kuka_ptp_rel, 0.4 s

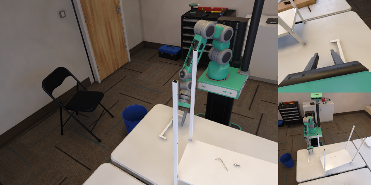R joints 27 5 49 109 -23 -19 -32, 523 -95 81, 68 7 -73, 8 -100 -2, 50. Torso joints 541. Camera 1398 333 1050, -63 -52 -58, -57 82 -11

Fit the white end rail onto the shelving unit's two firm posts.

PTP_REL {A1 12.90, A2 5.65, A3 4.80, A4 -5.27, A5 -9.84, A6 -3.87, A7 -13.51}
